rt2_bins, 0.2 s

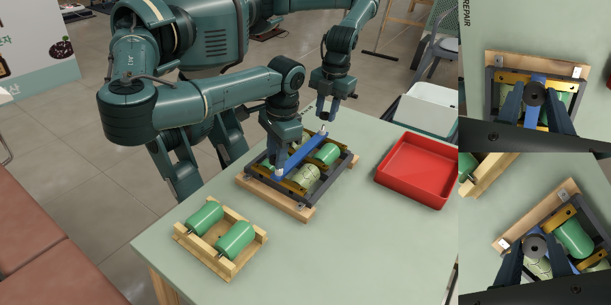R 381 -137 130, 0 0 -100, -89 45 0, 31. L 376 117 130, 0 0 -100, 100 -7 0, 30. Base. Camera 672 -632 600, -52 59 -62, 75 66 -1

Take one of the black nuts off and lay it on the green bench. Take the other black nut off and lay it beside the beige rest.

0 122 104 122 127 128 108 200 116 152 122 128 128 117 199 128 128 128
